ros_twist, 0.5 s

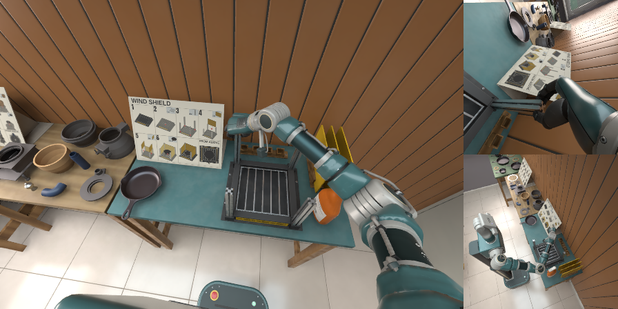R 632 69 1022, 49 2 -87, -2 100 1, 18, tips 15 31 124, 23 64 125, 6 65 125, -10 43 56, -22 42 51. Base. Camera 129 10 1558, 60 10 -79, 17 -99 0

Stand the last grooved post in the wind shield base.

twist: {linear: {x: 0.000, y: 0.000, z: -0.001}, angular: {x: 0.00, y: 0.00, z: 0.00}}
gripper: {position: 0.023}
thumb: {thumb_x: -0.003, thumb_y: -0.054, thumb_z: 0.018}
index: {index_x: 0.004, index_y: 0.031, index_z: 0.009}
middle: {middle_x: 0.000, middle_y: 0.029, middle_z: 0.010}
ring: {ring_x: 0.000, ring_y: 0.000, ring_z: 0.000}
little: {little_x: 0.000, little_y: 0.000, little_z: 0.000}
cmd_vel: {linear: {x: 0.000, y: 0.000}, angular: {z: 0.000}}
